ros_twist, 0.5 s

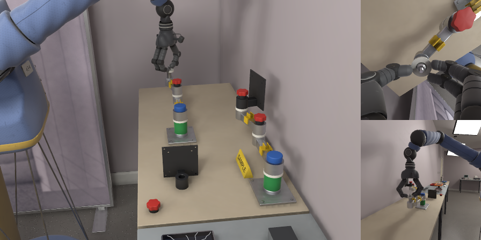R 683 222 186, 0 -1 -100, -72 -69 1, 32, tips 0 -28 159, 15 28 160, -15 25 160. Base. Camera 447 -1354 712, 16 88 -44, 98 -19 -3

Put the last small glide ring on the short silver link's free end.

twist: {linear: {x: 0.001, y: 0.001, z: -0.025}, angular: {x: 0.00, y: 0.00, z: 0.00}}
gripper: {position: 0.017}
thumb: {thumb_x: 0.000, thumb_y: 0.000, thumb_z: 0.000}
index: {index_x: 0.000, index_y: 0.000, index_z: 0.000}
middle: {middle_x: 0.000, middle_y: 0.000, middle_z: 0.000}
cmd_vel: {linear: {x: 0.000, y: 0.000}, angular: {z: 0.000}}
